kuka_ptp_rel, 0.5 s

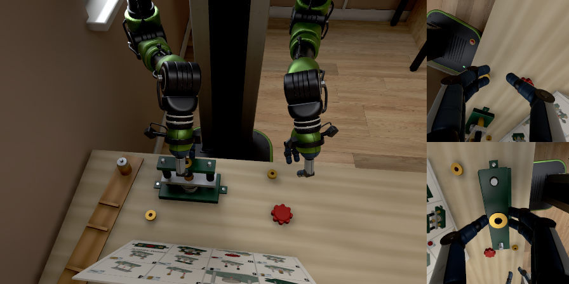R joints -29 -10 125 -18 -80 -153, 409 -74 885, -2 0 -100, -100 0 2, 30, tips 0 -23 145, 12 24 146, -12 24 146. L joints -8 -25 129 -20 -68 -148, 360 219 838, 0 0 -100, 93 38 0, 28, tips 0 23 145, 12 -22 146, -12 -22 147. Torso joints 634. Base. Camera 817 53 1542, -59 -8 -80, -10 99 -2

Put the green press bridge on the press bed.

R: PTP_REL {A1 0.09, A2 -0.58, A3 -1.27, A4 -0.05, A5 1.79, A6 0.49}
R: GRIP(15.2)
